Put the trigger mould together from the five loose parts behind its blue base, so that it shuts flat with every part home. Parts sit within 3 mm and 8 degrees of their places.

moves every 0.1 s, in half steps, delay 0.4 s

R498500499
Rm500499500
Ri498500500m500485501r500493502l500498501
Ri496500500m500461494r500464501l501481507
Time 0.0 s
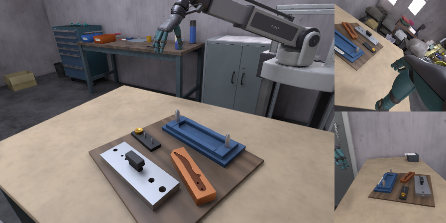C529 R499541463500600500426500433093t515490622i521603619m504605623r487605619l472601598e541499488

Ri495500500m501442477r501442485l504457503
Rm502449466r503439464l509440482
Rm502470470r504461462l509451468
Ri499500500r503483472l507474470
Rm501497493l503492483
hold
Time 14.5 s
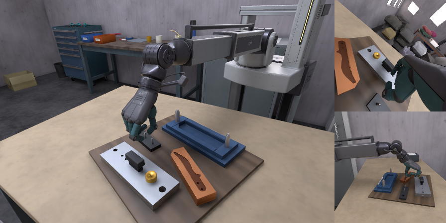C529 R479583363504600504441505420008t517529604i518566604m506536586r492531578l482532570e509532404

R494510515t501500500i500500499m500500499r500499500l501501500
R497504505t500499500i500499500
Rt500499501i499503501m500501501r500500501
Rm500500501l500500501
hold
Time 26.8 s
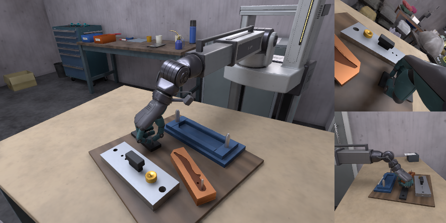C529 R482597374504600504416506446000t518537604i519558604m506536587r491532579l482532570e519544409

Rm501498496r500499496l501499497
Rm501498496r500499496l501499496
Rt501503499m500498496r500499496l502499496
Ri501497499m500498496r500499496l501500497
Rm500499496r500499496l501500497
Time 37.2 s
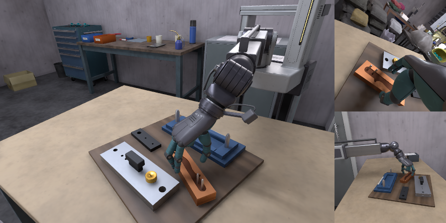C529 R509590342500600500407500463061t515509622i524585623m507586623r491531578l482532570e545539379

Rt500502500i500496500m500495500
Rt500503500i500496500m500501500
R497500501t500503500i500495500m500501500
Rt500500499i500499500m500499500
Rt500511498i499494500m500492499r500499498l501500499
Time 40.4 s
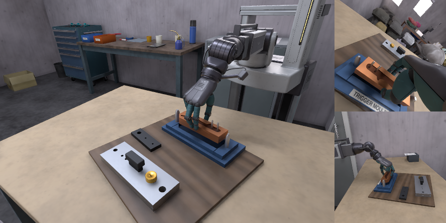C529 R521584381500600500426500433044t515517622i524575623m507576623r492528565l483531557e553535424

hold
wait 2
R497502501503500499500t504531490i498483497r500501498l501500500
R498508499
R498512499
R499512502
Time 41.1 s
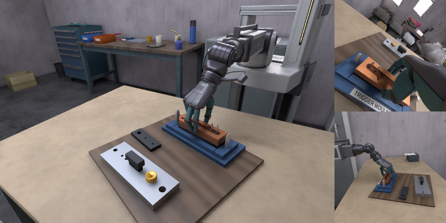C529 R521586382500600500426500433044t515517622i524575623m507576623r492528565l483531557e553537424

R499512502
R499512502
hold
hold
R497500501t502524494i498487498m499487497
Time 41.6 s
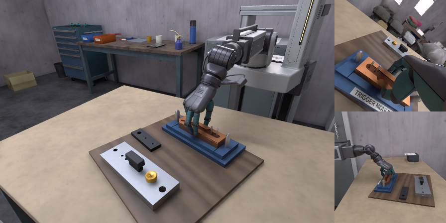C529 R521589381500600501426501433044t516517622i524575623m507575623r492529565l483531556e553538424

R497498501t501508499i499496500m500496499r500500499
Rt500499500i500501500m500501500r500500501
Rr499500500
Ri500501500m500501500r500500499
R499496502t500500499r500500499
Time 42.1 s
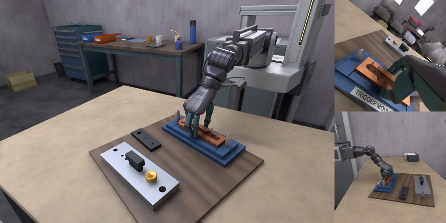C529 R521590381500600501426501433044t516517622i524576623m507576623r492529565l483531556e553540424

R497488501t500498500i500503500m500503500
R498476499t500494500i500507500m500507500r500500503l500499503
R498472499t499493500i500509500m499509500r499501505l499500508
R499476502t499495500i500506500m499506500r499501505l499500507
R497486501t499498500l499502510
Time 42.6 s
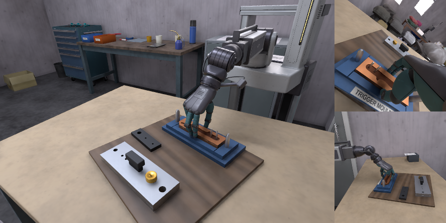C529 R521590382500600501426501433048t516515622i524578623m507578623r492529565l484531556e553540424

R497494501r500501503
Rt500501500r500501503
Rr500501503l501501503
Rr500501503l501501502
Rl501501502
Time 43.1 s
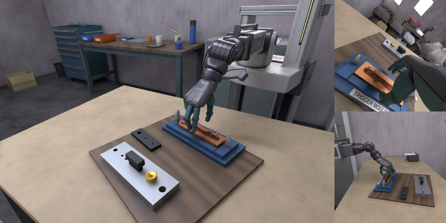C529 R521584381500600501426501433063t515508622i524586623m506586623r492530572l482531565e553535424

Rr500500502
Rl500500501
R496498498
R497492485
R498484470
R497476453498498499500
R498472443
R497480449
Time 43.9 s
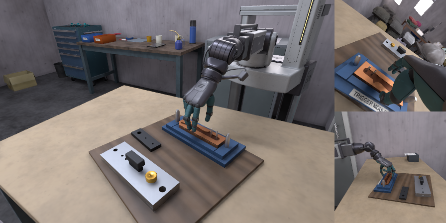C529 R521584381500600501426501433062t515509622i524586623m506586623r492531578l482532570e553535423

R498490465
R498498483
hold
hold
hold
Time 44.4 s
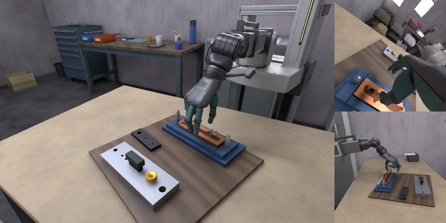C529 R521578369500600500426501432062t515509622i524586623m506586623r492531578l482532570e552530413

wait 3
R500504496
R502510492497502501500
R501512494
R500514500
R499526502
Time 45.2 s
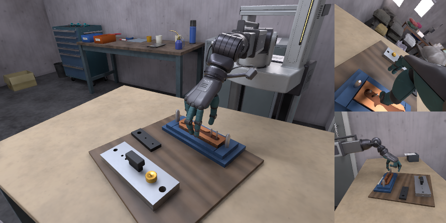C529 R521578367500600500426500432062t515509622i524586623m506586623r492531578l482532570e552530411

R497538501
R497532501
hold
hold
Rt500498501
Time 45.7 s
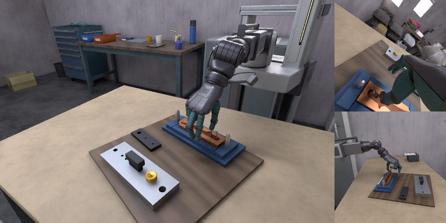C529 R522583366500600499426499433062t515510622i524586623m506586623r492531578l482532570e553533410

R496512498
R496514498
R496516500
R496518500
hold
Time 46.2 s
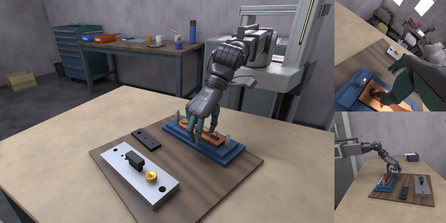C529 R522585366501600500426501433062t515510622i524586623m506586623r492531578l482532570e552535410

hold
R497508501
R497498501
R497488501t501499501
R499476502
R504466497t500501500
R506466492
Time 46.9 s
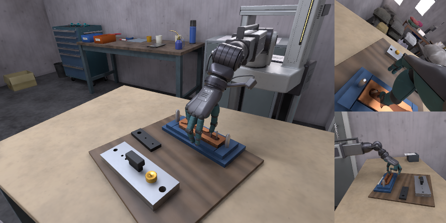C529 R522585366502600500426501433063t515509622i524586623m506586623r492531578l482532570e552535409

R508480488t500501499
R510496489
hold
hold
hold
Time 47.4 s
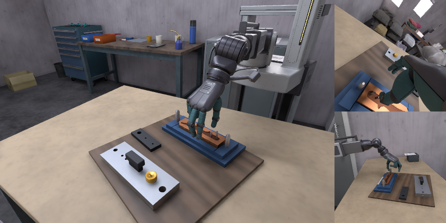C529 R523578365500600499426499433063t515508623i524586623m506586623r492531578l482532570e554530409

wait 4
R500506496501498498500
R504512493503498499500
R503514495
R499516497
R497528501
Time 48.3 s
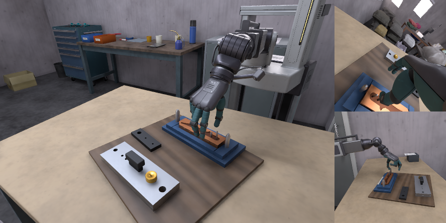C529 R524578364500600499426499433063t515509622i524586623m506586623r492531578l482532570e555530408

R497538501
R497532501
R496520500
Rt500499501
hold
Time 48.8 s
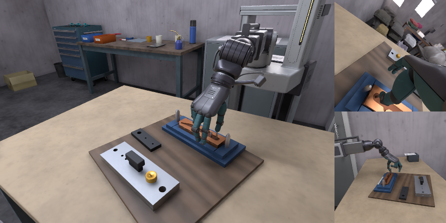C529 R525582363500600500427500432062t515509622i524586623m506586623r492531578l482532570e555533406

Rt500498501
hold
hold
hold
R497508501
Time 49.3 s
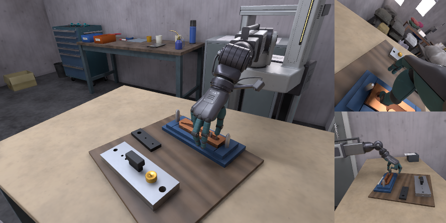C529 R525585363501600501427502432062t515510622i524586623m506586623r492531578l482532570e555535406

R497496501t499498501e505496507
R497480501e506480505
R497472501e504472506
R498478504t500501500
hold
R497500501
hold
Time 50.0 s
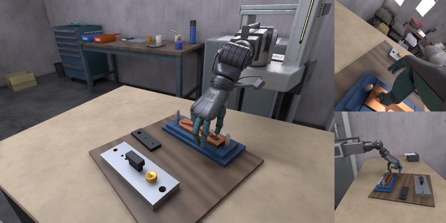C529 R525583363501600501426501432064t515507623i524586623m506586623r492531578l482532570e555533406

hold
hold
B504502500
B516506500
B530511500
B538514500
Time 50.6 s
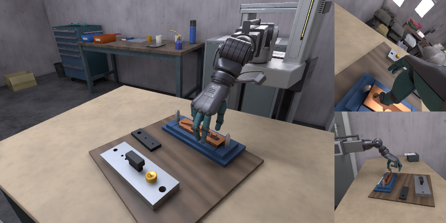C529 R525580363500600500426500432063t515508623i524586623m506586623r492531578l482532570e555531407

B536513500
B524509500
hold
hold
hold
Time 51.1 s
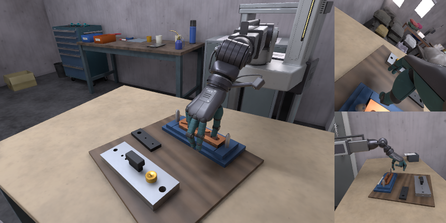C529 R520581353500600500426500432063t515508623i524586623m506586623r492531578l482532570e550531396

hold
hold
hold
hold
R485500494
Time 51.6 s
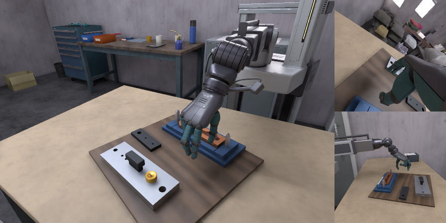C529 R517580348500600500426500432063t515508623i524586623m506586623r492531578l482532570e547531391

R471502487
R452504475500498500500
R438504468
R421504461500498500500
R412506457500498500500
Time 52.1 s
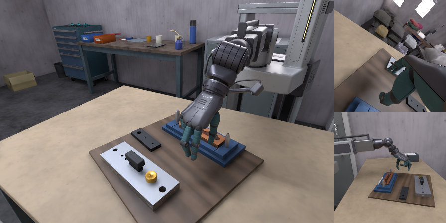C529 R516580347500600500426500432063t515508623i524586623m506586623r492531578l482532570e546531390

R409508453498496499500
R411510454
R420510459499498502500
R432508465499498502500
R451508477
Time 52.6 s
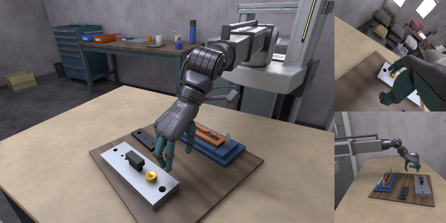C529 R499582338500600501428501431063t515508623i524586623m506586623r492531578l482532570e530532380

R469508486
R485506494
hold
hold
hold
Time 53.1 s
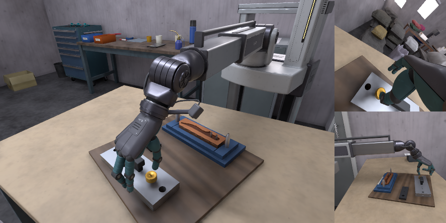C529 R480584328501600500429501429063t515508623i524586623m506586623r492531578l482532570e512534370

hold
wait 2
R499504502
R499508502500498500500
R497512501
R497514501
